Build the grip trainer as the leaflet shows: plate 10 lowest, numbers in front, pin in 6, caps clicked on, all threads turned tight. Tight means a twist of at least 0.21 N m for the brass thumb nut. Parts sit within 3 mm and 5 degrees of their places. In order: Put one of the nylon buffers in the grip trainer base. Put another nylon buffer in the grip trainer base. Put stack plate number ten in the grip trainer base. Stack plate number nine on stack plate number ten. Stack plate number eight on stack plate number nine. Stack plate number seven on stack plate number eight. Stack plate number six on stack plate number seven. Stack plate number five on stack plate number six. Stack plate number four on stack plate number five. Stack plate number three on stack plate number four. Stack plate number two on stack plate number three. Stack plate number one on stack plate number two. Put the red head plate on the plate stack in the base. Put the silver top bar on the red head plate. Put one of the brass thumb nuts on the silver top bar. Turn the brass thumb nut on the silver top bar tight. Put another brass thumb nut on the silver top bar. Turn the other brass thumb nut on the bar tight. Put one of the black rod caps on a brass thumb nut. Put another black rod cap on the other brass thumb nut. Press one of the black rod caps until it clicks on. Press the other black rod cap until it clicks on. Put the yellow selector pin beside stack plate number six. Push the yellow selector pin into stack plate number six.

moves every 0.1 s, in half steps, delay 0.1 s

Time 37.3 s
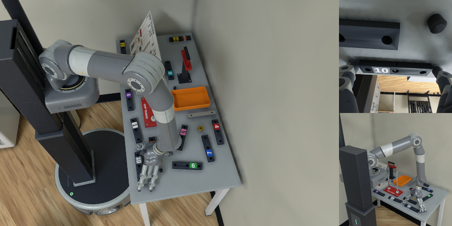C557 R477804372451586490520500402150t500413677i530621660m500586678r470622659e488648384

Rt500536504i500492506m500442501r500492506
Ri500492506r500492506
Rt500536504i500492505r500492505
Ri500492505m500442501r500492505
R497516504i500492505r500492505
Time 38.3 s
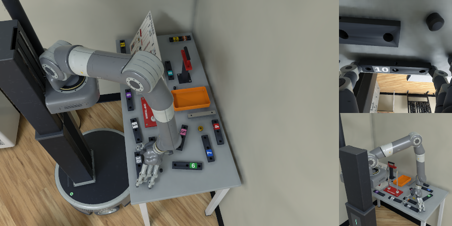C557 R476800373451587491521501402143t500415677i530608669m500581679r470598674e486642384

R509406547i500492505
R510396561i500492504e466414536
R508394569i500492504e461416539
R508394569e456420542
R510392571e452424545
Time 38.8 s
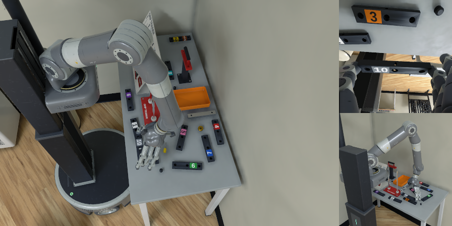C557 R478773388451587491521501402143t500415676i530597675m500581679r470595676e476618395

R510392571e448430544
R510392571
R510392571
R509394573
R512396572
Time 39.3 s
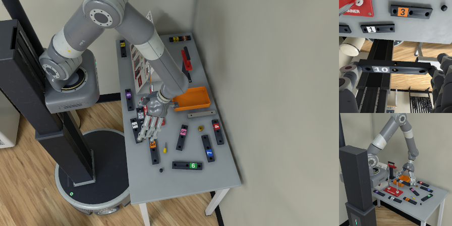C557 R481743408451587491521501402143t500415676i530595676m500581679r470595677e459599408

R513400576
R515412583501502504500
R521434596e493494525
R525458607499500504500
R522484611
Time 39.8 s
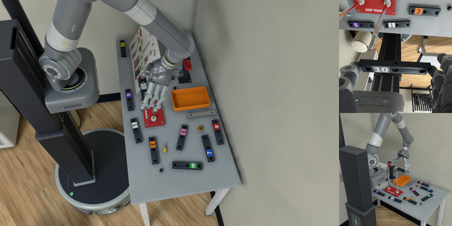C557 R485720432450586491520501402143t500415676i530595676m500581679r470595677e451593418

R519502606502500502500
R512508580
R507508553
R503506525
hold
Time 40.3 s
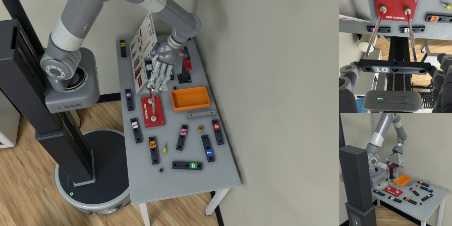C557 R488721454449585490521501402143t500415676i530595676m500581679r470595677e459597424

R500498498
hold
hold
hold
R500500502
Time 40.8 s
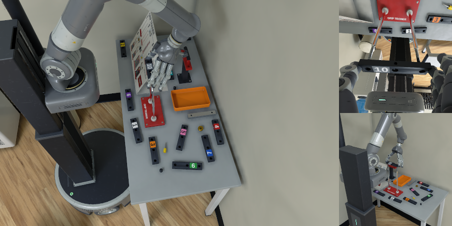C557 R488721454449586491520502402143t500415676i530595676m500581679r470595677e458597424

R499504504500500502500
R499512506
R499518504
R500526502
R500534500
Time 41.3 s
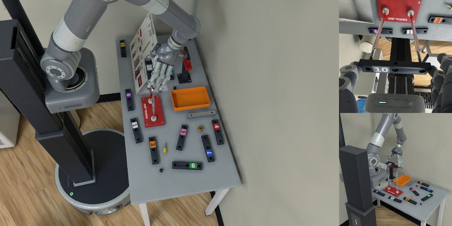C557 R488726455448585491520502402143t500415676i530595676m500581679r470595677e462600424

R500542500e529522496
R500544502500500502500e531526496
R500538500499500506500
R502538500498500512500
R502558502497500514500
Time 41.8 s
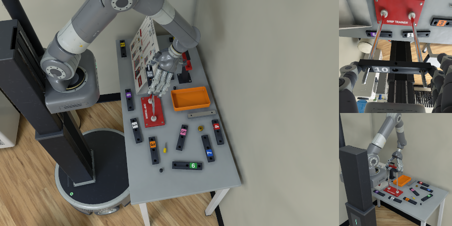C557 R488738455444582490520502402143t500415676i530595676m500581679r470595677e472608425

R502584502498500510500
R500602502e564574507
R498612502e560578508
R498616502500500500500e555582511
R497616504e550586515
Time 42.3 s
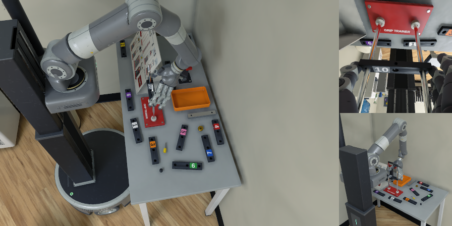C557 R489766455439579488520501402143t500416676i530595676m500582679r470595677e489629428

R497614504e544588513
R497610504
R497594504
R497572504
R497544504
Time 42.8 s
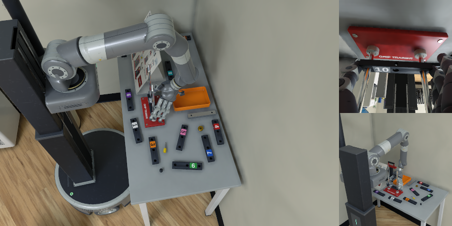C557 R488794456439579488520501402143t500417677i530595676m500583678r470595677e498651431

R497522504t500527505m500456504
R497508504t500509502m500485503
Rt500499500m500501500
R498502502t500498500m500501501
Rt500496500m500502501
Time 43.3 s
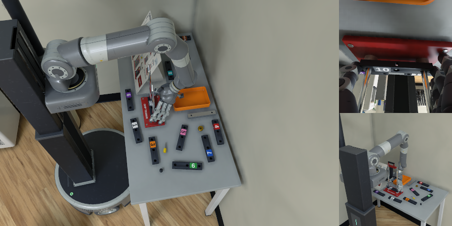C557 R488797456440579488520500402148t500415676i530596676m500587678r470595677e499653433

Rt500495500m500502501
Rt500493500i500511494m500503501r500515492
Ri500517490m500503500r500522487
Ri500522487m500501500r500522486
R506492499i500522484r500514490
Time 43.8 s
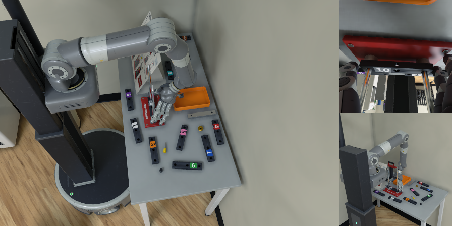C557 R488797456440579488520501402152t500407676i530611667m500591678r470614666e499654432

R516482501i500513490r500510492
R534474495501494496500
R553466482502490490500i500504497r500504496e492472488
R574466467505482485500r500502498
R588472449506476481500i500502498
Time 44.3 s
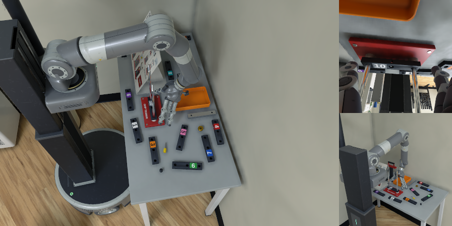C557 R500790452447583485528501404152t500407676i530624658m500590678r470623658e497647430

R596476442509474477500
R597478439511472476500
R583486425512466472500
R567494416516462471500e483462437
R547506404523458468500e476464409
